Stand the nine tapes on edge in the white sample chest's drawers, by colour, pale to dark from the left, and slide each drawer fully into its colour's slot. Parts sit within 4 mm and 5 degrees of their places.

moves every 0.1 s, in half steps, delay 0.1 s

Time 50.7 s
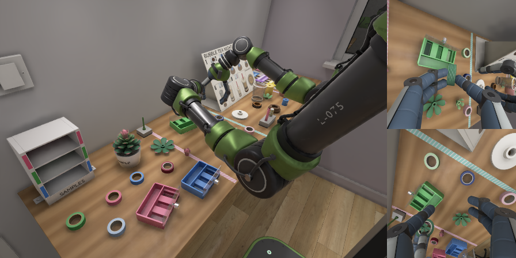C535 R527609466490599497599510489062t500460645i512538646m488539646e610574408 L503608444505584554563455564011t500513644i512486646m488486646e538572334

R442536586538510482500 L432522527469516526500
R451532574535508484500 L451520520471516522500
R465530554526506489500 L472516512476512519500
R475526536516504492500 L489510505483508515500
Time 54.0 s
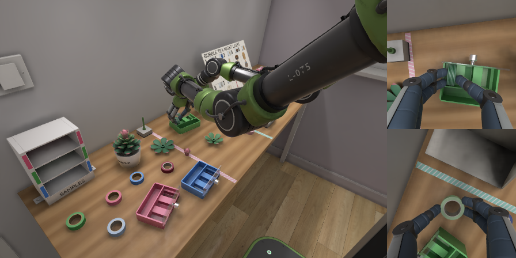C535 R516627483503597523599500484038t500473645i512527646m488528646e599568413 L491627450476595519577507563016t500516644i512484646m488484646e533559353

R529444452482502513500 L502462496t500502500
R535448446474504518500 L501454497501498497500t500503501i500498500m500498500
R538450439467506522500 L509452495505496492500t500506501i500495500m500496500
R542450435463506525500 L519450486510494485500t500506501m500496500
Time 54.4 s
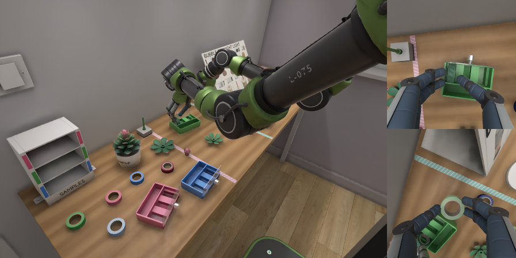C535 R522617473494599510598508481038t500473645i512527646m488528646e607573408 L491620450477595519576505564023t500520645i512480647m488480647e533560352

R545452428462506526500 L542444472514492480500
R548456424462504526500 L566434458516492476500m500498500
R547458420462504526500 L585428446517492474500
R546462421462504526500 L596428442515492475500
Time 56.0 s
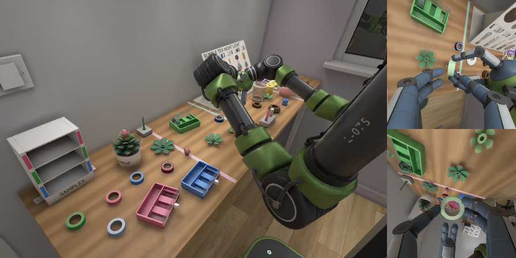C535 R540602436448569449584531456038t500473645i512527646m488528646e634581387 L536591426517586548554451569031t500524646i512476647m488477647e555580315

hold
L500508500503502498500
L500518504508504498500
L503530512510504497500
L506536517510506497500t500496500i500504500m500504500
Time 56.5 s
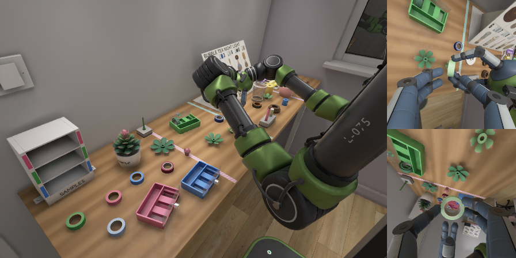C535 R540602436448569449584531456038t500473645i512527646m488528646e634581387 L536593427518585550555449567031t500524646i512476647m488477647e555580315

L509536518t500489500i500511500m500511500
L508530516504502500500t500496499i500503499m500503499
L505518509t500498500i500502500m500503500
Lt500499500i500501500m500501500
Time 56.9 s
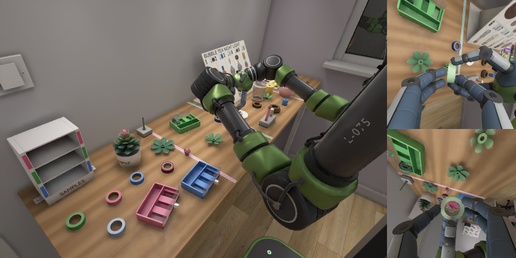C535 R540602436448569449584531456038t500473645i512527646m488528646e634581387 L537598430521583552555446564017t500517645i512483647m488483647e555580315

Lt500494498i500505499m500505499
Lt500497500i500503500m500503500
Lt500497500i500505500m500504500
Rt500508499i500493499m500492499 Lt500498499i500502499m500502499
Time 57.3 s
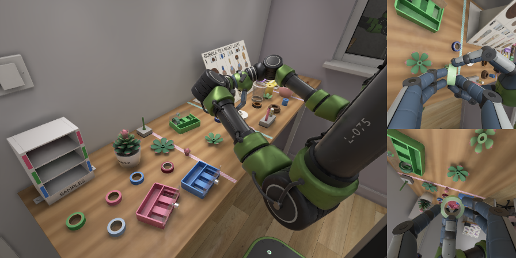C535 R540602436448569449584531456038t500473645i512527646m488528646e634581387 L537599430520583552555446564014t500516645i512485646m488485646e555580315

Rt500503500i500498500m500497500 Lt500493497i500505498m500505498
Rt500499500i500501500m500501500 L502498499t500489495i500507497m500508497
Rt500498500i500502500m500502500 L502498499t500490496m500507497
R502498499t500501500i500500499m500500499 L501496497m500508497
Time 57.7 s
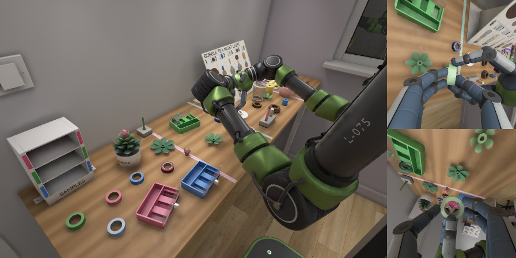C535 R540602436448569449584531456039t500472645i512528647m488529647e634581387 L537599430520583552555446564011t500514644i512486646m488486646e555580315

R508490505t500500499i500501500m500501500 L498488492i500508497
R514482512t500494500i500506500m500506500 L497480488
R518478515503500498500t500488500i500510500m500511500 L495480489496502505500
R519480512506500494500t500488500i500509500 L492486495491502512500
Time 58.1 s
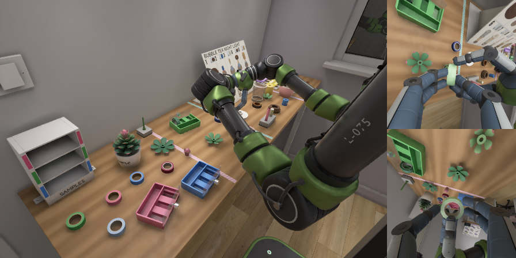C535 R541601437448569449584531456043t500470645i512529646m488531647e633581387 L537598430520583552555446563011t500514644i512486646m488486646e555580315

R521486511512502486500t500493500i500506500m500505500 L485496509485504521500
R527496509518502480500t500498500 L473500525481506526500
R538510509524504474500 L459510544478506530500
R553522510526504470500 L446518561476508533500
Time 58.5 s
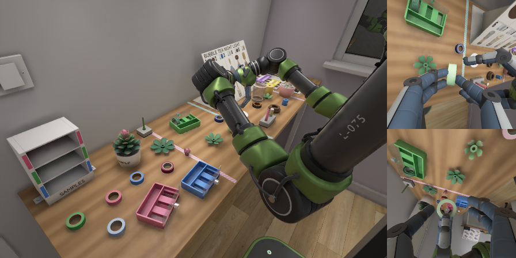C535 R545599439454577455586527458062t500459645i512538646m488539646e634581387 L534597432512589544563459566011t500514644i512486646m488486646e552578322

R565534514530504468500 L435526574474506534500
R572542515531504467500 L431532584474506534500
R577552514531504467500 L429538587474506534500
R576554513530504465500 L428542586477508535500
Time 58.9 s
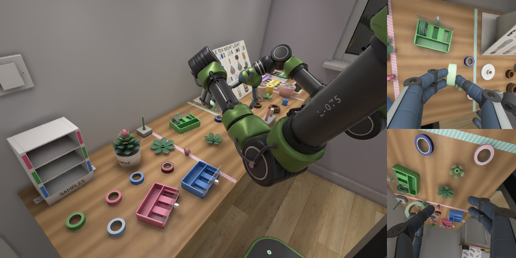C535 R556605442468590471589518459062t500459645i512538646m488539646e637581382 L522602444495595530571482568011t500514644i512486646m488486646e546571340

R570556511530504465500 L432544581477508535500
R563552508531504467500 L441544573477508535500
R548546506528502469500 L455538557477506532500
R536536502526502473500 L469532542481506530500
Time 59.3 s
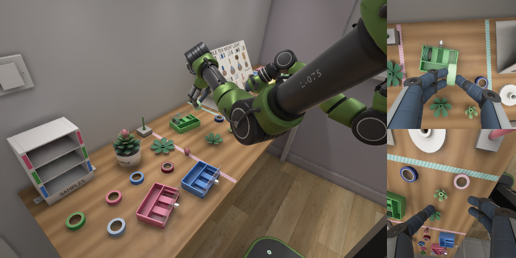C535 R567614445484598486591509459062t500459645i512538646m488539646e641581377 L512609456479596519575503566011t500514644i512486646m488486646e542562354

R521524499522502478500 L483522522484504524500
R511514498516502483500 L492514510490504518500
R503506498 L498506501495502510500
L499502498
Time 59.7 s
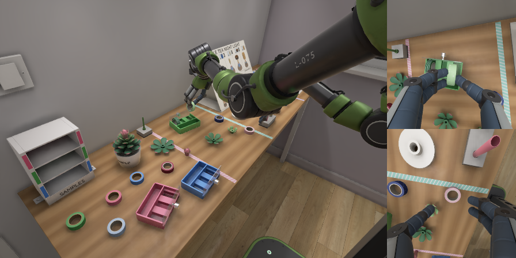C535 R572619446498600499591502459062t500459645i512538646m488539646e644581374 L508614462466593509575521563011t500514644i512486646m488486646e541554363

R501500497502500499500
hold
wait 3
R498498497
L500498496
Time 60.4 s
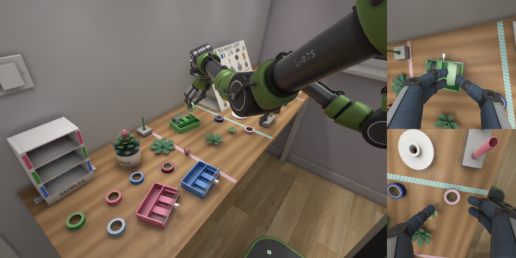C535 R572620446499600500591501459062t500459645i512538646m488539646e644581374 L507614462464593509575523562011t500514644i512486646m488486646e542554364

R498500497
hold
hold
R501498497
hold
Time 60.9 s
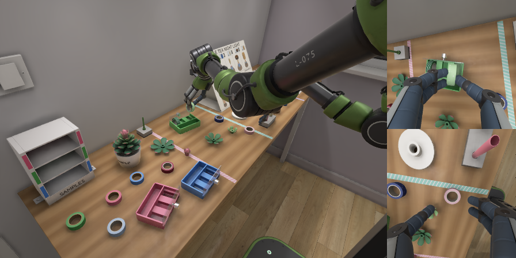C535 R572620446499600500591501459062t500459645i512538646m488539646e644581374 L507614462464593509575523562011t500514644i512486646m488486646e542554364

R501500497 L501500497
R501508497 L500512500499502503500
R501520497 L499528503498504504500
R500534496499500498500 L499538503
R500546496 L501542502
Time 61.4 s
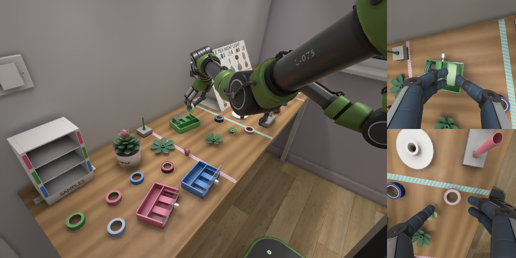C535 R572623446500600500591500459062t500459645i512538646m488539646e644581374 L507618462463592508575525561011t500514644i512486646m488486646e541552365

R498550497 L503538501
R499546498 L505530501
R501538497 L508522502
R501530497t500504500i500496500m500496500 L509516504
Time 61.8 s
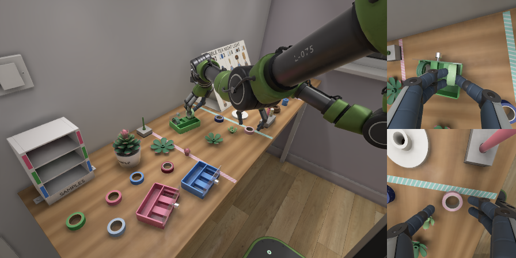C535 R571630445500600499591500459062t500459645i512538646m488539646e644581374 L507623463462592508576525560011t500514644i512486646m488486646e541551366

R501524497t500512500i500488500m500488500 L503512498506500491500
R499520498m500488500 L493510492515500482500
Rt500502500i500499500m500498500 L487510487520500476500
Rt500506499i500496499m500495499 L485510486520500476500
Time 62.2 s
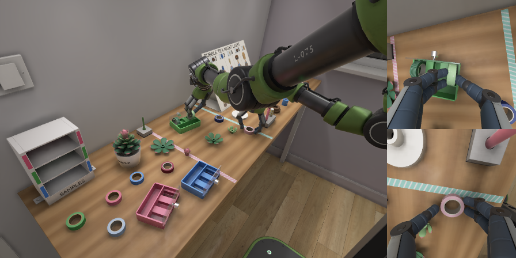C535 R572634445500600500591500459043t500469645i512529646m488530647e645581373 L508626463468594512577518561011t500514644i512486646m488486646e541551366

R501500497t500501500i500499500m500499500 L491504489513500483500
Rt500506499i500494499m500494499
Rt500509498i500492499m500493499 L500498496502500496500
Rt500511497i500491498m500491498
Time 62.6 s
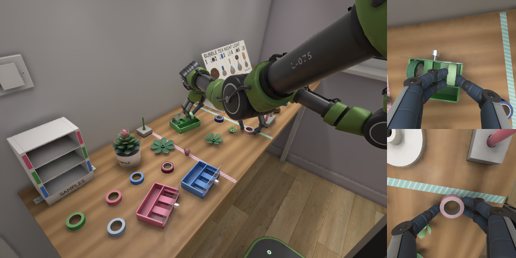C535 R572635445500600500591500459039t500471645i512528646m488527646e645581373 L506627462477595519578506562011t500514644i512486646m488486646e538554362

hold
Rt500511497i500491498m500492498 L499498498
hold
Rt500510498
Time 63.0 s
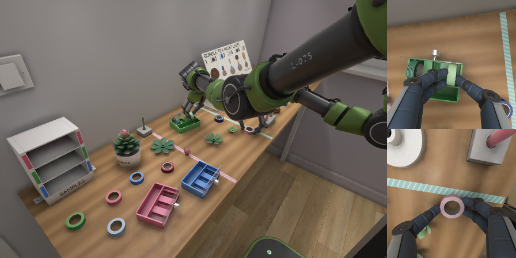C535 R572635445500600500591500459038t500472644i512528646m488527646e645581373 L506627462477595519578506562011t500514644i512486646m488486646e537554362

hold
Lt500496499i500504499m500504499
Lt500500499i500501500m500501500
Lt500502500i500498500m500498500
Lt500503500i500497500m500497500
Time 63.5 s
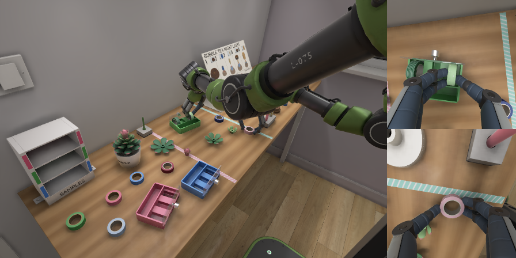C535 R572635445500600500591500459038t500472645i512528646m488527646e645581373 L506627462477595519578506562013t500515644i512485646m488485646e537554362

L501490497t500503500i500496500m500496500
L501476497
R499492498 L501462497t500503500i500497500m500497500
R501482497 L501456497503500498500t500503501
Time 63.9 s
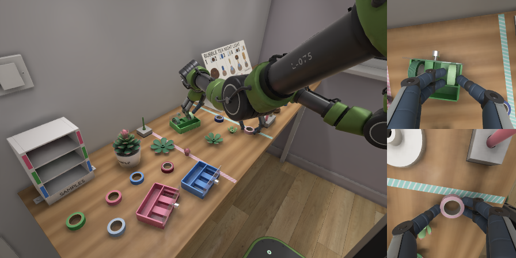C535 R572635445500600500591500459038t500472645i512528646m488527646e645581373 L506625462477595519578506562019t500518644i512482646m488482646e538555361

R495470499496498505500 L500456493508498493500t500506501i500495500m500496500
R486464497490494511500 L500462484513494487500m500496500
R465456496484490517500 L499462471521492480500
R435446490480488521500 L500458453527490475500
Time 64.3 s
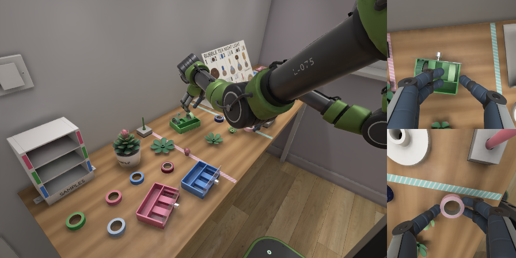C535 R570630445497600496592502460038t500472645i512528646m488527646e644581374 L506618461481595524577500564029t500523645i512477646m488478646e538557358

R408436488480486524500 L497450434532490471500
R393434485480486524500 L499444417533488470500
R385436483478486522500 L500440404532488469500
R382438483480488521500 L501440397532488469500
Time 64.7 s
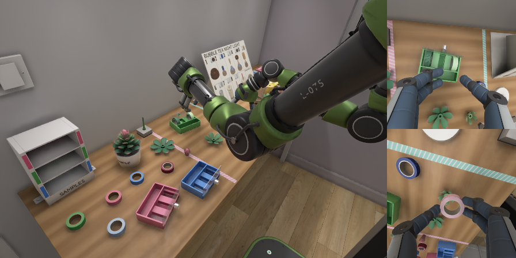C535 R555621443484597484594510467038t500472645i512528646m488527646e638581381 L506610451494592540571476567031t500524645i512476646m488477646e539567344

R381440481480488521500 L501442394532488469500
R379444482482490520500 L501446397532488469500
R379446482480488521500 L503452405534488468500
R379450482478488522500 L502460415534488468500
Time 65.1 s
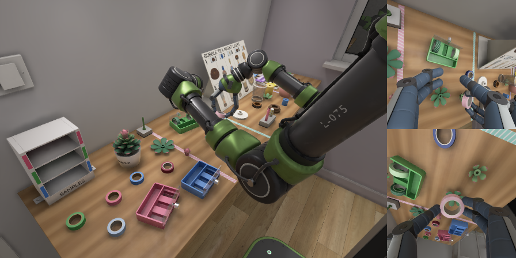C535 R534611440475593472594517472038t500472645i512528646m488527646e628581391 L507600434506583556559452564031t500524645i512476646m488477646e544576326

R386454482478488525500 L502470431533490470500
R401464483478486525500 L502480450530490472500
R424476487480488524500 L502490468526490477500
R455486492484490519500 L502496485519492481500
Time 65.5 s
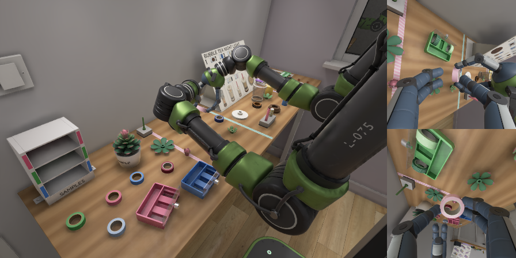C535 R515604437466584458594526476038t500472645i512528646m488527646e616577400 L507595423516569571546431557031t500524645i512476646m488477646e550580313

R478494495489494513500 L501500495513496487500
hold
R499498498498500504500 L502500499
hold
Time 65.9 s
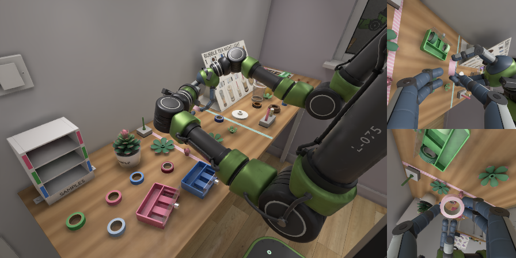C535 R511603436461579452592532478038t500472645i512528646m488527646e613576403 L507595422518562576539424552031t500524645i512476646m488477646e552580311

hold
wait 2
L503498501
R503500501 L504498502
hold
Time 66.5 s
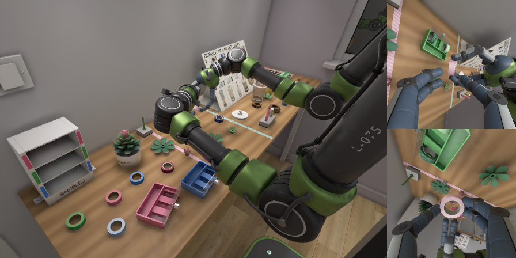C535 R511603436461578451592532478038t500472645i512528646m488527646e613576403 L507595423519562576539424552031t500524645i512476646m488477646e552580311

hold
hold
L502506508
L504514519501500502500
L506524529
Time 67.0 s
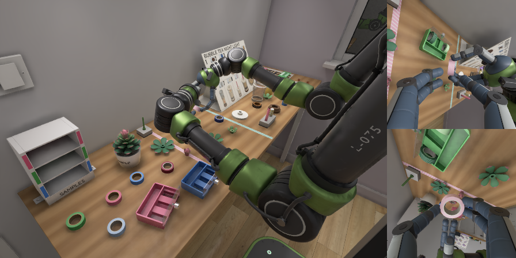C535 R511603436461578451592532478038t500472645i512528646m488527646e613576403 L507596424519562576539424552031t500524645i512476646m488477646e552580311

L509528534t500497500i500503500m500504500
L510526532501502502500t500489500i500511500m500511500
L508520525t500497500i500502500m500502500
L505512516t500498500i500502500m500502500
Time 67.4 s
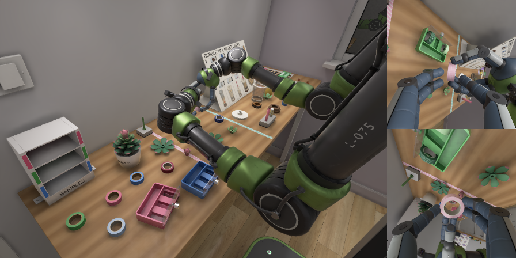C535 R511603436461578451592532478038t500472645i512528646m488527646e613576403 L509600429518562577540424552020t500519645i512481646m488482647e550580314

Lt500496500i500505500m500505500
R502498496 Lt500495500i500504500m500505500
Li500505500m500505500
Lt500499499i500501499m500501499
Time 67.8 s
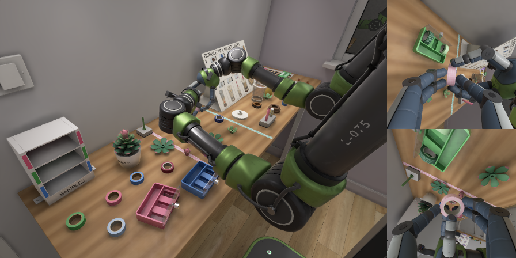C535 R511603436461578452592532478038t500472645i512528646m488527646e613576403 L509601431519562577540424551014t500515645i512485647m488485647e550579315

Rt500508499i500493499m500494499 Lt500495497i500504498m500504498
Rt500503500i500497500m500498500 Lt500491496i500507497m500508497
Rt500499500i500501500m500501500 Lt500490496i500508497
Rt500498500i500502500m500502500 Lm500508497
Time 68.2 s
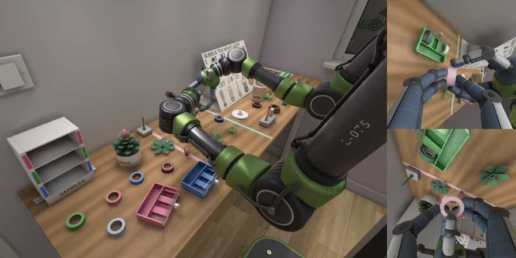C535 R511603436461578451592532478039t500472645i512528646m488527646e613576403 L509601431518562577540424551012t500514644i512485646m488486646e550579315

R502498499t500501500i500500499m500500499 L501496497m500508497
R505492504t500500499i500501500m500501500 L498488485
R510484508t500494500i500506500m500506500 L494482466
R513478513t500488500i500510501m500512501 L487480440498500501500
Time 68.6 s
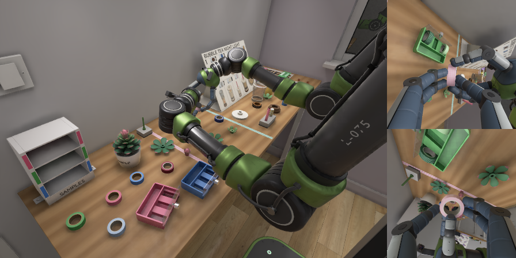C535 R511602437461578451592532478042t500470645i512529646m488529646e613576403 L509601430519562577540424551011t500514644i512486646m488486646e550580314

R513476513502500499500t500488500 L481484418496498500500
R512480512506502494500t500494500m500506500 L477490404488498503500
R512486512508504490500 L475496396479496504500
R518496517512508486500 L474500387466494506500
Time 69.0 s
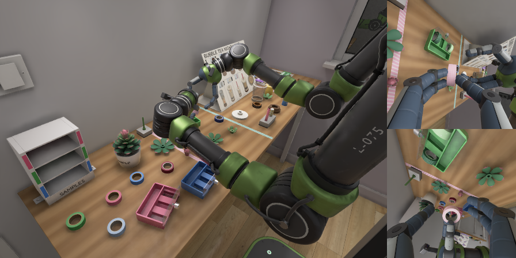C535 R513599439462579452592531478063t500459645i512538647m488539647e613576404 L506598418517564575540426553011t500514644i512486646m488486646e553581309

R524502525516510483500 L471502379457494507500
R538514536519512481500 L469506371454492509500
R547522546522512478500 L467508368454492509500
R555532556522512478500 L468512365454492509500
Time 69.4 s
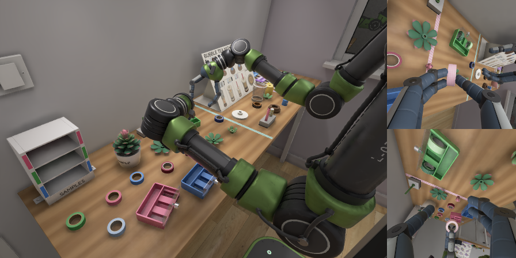C535 R518600444468587463594524475062t500459645i512538647m488539646e614576403 L500599396511580558541443571011t500514644i512486646m488486646e558581304

R560536560522514478500 L467514364453492507500
R561542561522514478500 L465516365451492508500
R561544561522512478500 L466520366451492508500
R560546560522512478500 L468522370451492508500
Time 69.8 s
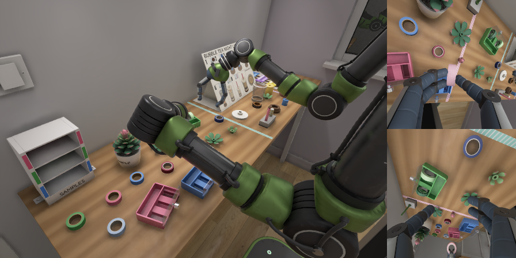C535 R527607454477594476594515470062t500459645i512538647m488539646e616577403 L494602373505593536539465585011t500514644i512486646m488486646e559581302

R556548557523512477500 L470524373451492508500
R549544550523514477500 L471526382450492509500
R542540542522514478500 L472528393450492509500
R530532531518512480500 L477528411452494510500
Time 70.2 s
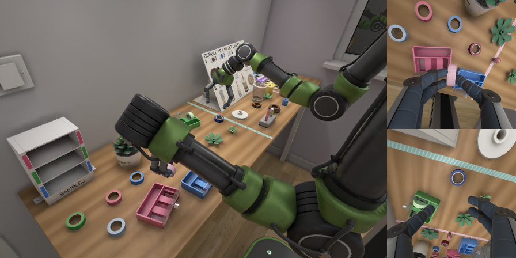C535 R537615464489599489593507464062t500459645i512538647m488539646e618577402 L488607351499600509536492593011t500514644i512486646m488486646e559581302

R521526520517510482500 L483528429456494508500
R511516510513506487500 L488528446466496506500
R507510503511504491500 L492528463477496505500
L495520477
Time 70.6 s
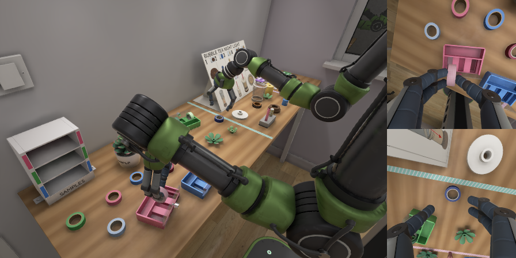C535 R540619468498600499591501459062t500459645i512538647m488539646e618577401 L485612339495599486533515593011t500514644i512486646m488486646e559581302

hold
L501502497498500501500
L502500499
hold
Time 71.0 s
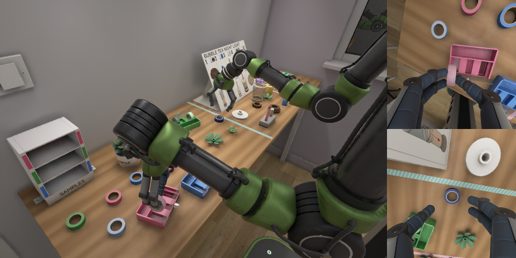C535 R540620468499600500591501459062t500459645i512538647m488539646e618578401 L485614337494598482532519593011t500514644i512486646m488486646e559581302

hold
R501508497500502500500 L498514501
R501520497 L497530502
R499538498499502498500 L497542502498500501500
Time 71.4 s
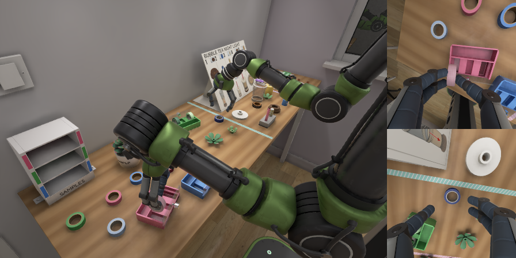C535 R540620468500600500591501459062t500459645i512538647m488539646e618578401 L484615337494598482532519593011t500514644i512486646m488486646e560581302

R499548498 L498544501
R499552498 L502538503
R501548497 L503530505
R501540497 L505522509
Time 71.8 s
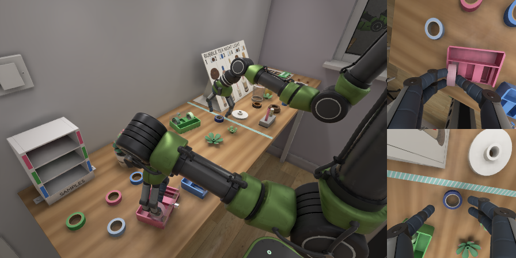C535 R540628468500600500591500458062t500459645i512538647m488539646e618578401 L484622338494598481532520593011t500514644i512486646m488486646e560581301

R502530499t500504500i500496499m500496500 L504518507503502501500
R500524500t500512500i500488499m500488500 L503514501511502498500
R500520500i500488500m500488500 L500512493517500494500
Rt500502500i500499500m500499500 L497512488522500494500
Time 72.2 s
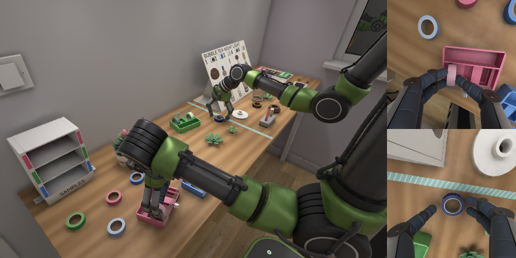C535 R540634468500600500591500458046t500468645i512530646m488531647e618578401 L484626339495599486533515593011t500514644i512486646m488486646e562581301

Rt500506499i500496499m500496499 L496510486521500492500
R502500499t500501500i500499500m500499500 L498508489516500495500
Rt500506499i500495499m500494499
Rt500508498i500492499m500492499
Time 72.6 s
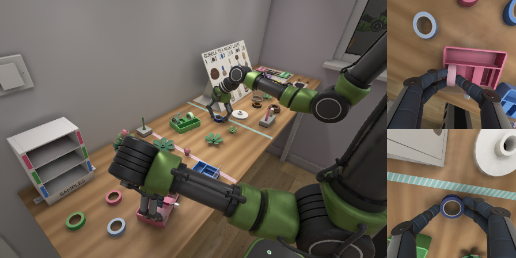C535 R540635468500600500591500458041t500470645i512528646m488528646e618578401 L484627337498600496533505594011t500514644i512486646m488486646e562581301

Rt500511497i500491498m500491498
L502498499
Rt500511498i500491499
R502492499i500491498m500492498 Lt500496499i500504499m500505499
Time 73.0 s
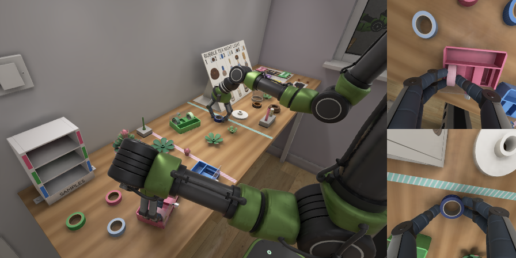C535 R540635468500600500591500458038t500472644i512527646m488527646e618578401 L484627337498600496533504594011t500514644i512486646m488486646e562581301

R502482499498498501500t500510498 Lt500501500i500501500m500501500
R501476497493498504500 Lt500502500i500498500m500498500
R499474494485496509500 Lt500503500i500497500m500497500
R495474484476494515500 L502492499t500503500i500496500m500496500
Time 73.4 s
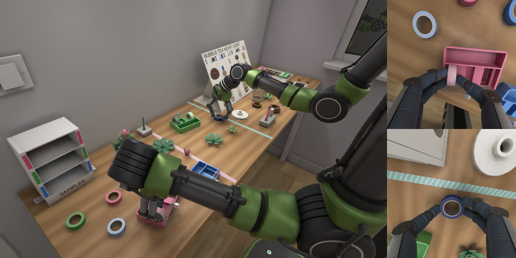C535 R540633468499600498591500459038t500472645i512527646m488527646e618578401 L484627337498600496533505594014t500516645i512485646m488485646e562581301

R489470470467490520500 L502480499
R480466451464490522500 L502466499t500503500m500497500
R470462434461488524500 L502456499i500498500
R461462416459488525500 L504452507503500501500t500505500i500495500m500495500
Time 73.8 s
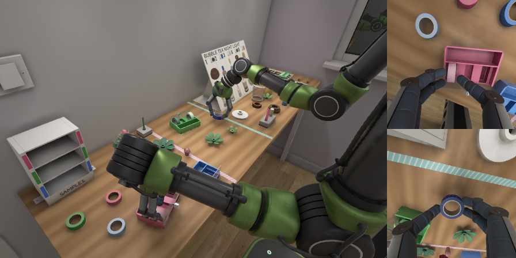C535 R536627460487596477593503464038t500472645i512527646m488527646e618577403 L484623337498600496533505594022t500519645i512481646m488481646e561581301

R455460403459488525500 L510452517507500500500t500505501
R451460392458488523500 L517450536510500501500
R448460387458488523500 L527446556512500500500
R446462383461488524500 L533444574512500500500
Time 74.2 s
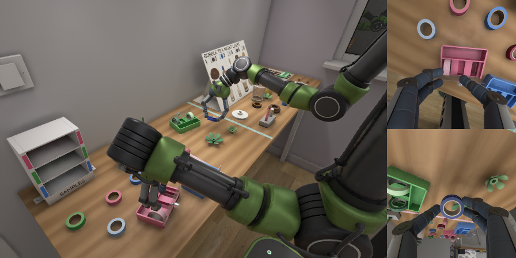C535 R529621445478587457595508468038t500472645i512527646m488527646e618577402 L485616341498600499533501594030t500524645i512477646m488477646e561581301

R445464382461490524500 L537444585512498500500
R444466380461490524500 L539444591510498501500
R444466380461490524500 L543446593510500501500
R446468383459488525500 L542448596512500500500
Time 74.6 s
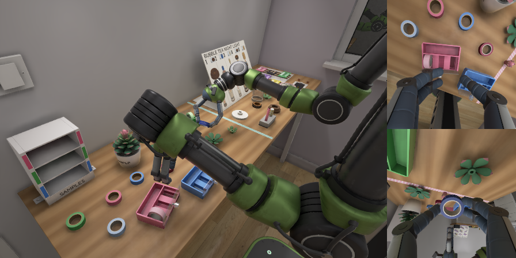C535 R519615425471572437595514472038t500472645i512527646m488527646e618578399 L491606355497600505532496595031t500524646i512477646m488477646e561581301

R449472388459488525500 L542450596511500498500
R452476398459488525500 L542452596511498498500
R457480409459490525500 L543454598512500500500
R465484423458490523500 L542458592512500500500
